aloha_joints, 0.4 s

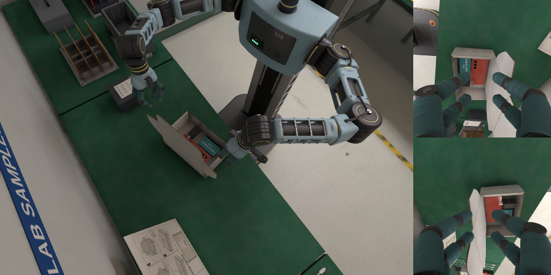R joints 84 34 -60 75 86 -101 -136, 576 -168 270, 10 26 -96, -99 10 -7, 26, tips 19 -21 131, 19 21 131, -19 21 131, -19 -21 131. L joints 106 45 -93 88 -72 84 49, 536 168 264, 9 -26 -96, 99 10 7, 30, tips 19 22 131, 19 -24 131, -19 -24 131, -19 24 131. Torso joints 684. Base. Camera 838 311 1102, -31 -25 -91, -67 74 2
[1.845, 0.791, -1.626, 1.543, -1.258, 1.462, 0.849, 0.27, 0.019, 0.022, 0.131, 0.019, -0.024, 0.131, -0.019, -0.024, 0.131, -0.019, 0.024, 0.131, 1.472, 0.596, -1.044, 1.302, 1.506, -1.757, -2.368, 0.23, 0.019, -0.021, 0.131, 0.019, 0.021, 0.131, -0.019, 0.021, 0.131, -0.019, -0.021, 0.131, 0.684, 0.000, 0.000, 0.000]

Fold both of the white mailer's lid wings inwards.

[1.815, 0.581, -1.611, 1.110, -1.262, 1.512, 0.638, 0.21, 0.019, 0.021, 0.131, 0.019, -0.021, 0.131, -0.019, -0.021, 0.131, -0.019, 0.021, 0.131, 1.520, 0.507, -1.059, 1.105, 1.461, -1.743, -2.472, 0.24, 0.019, -0.022, 0.131, 0.019, 0.021, 0.131, -0.019, 0.021, 0.132, -0.019, -0.021, 0.132, 0.684, 0.000, 0.000, 0.000]
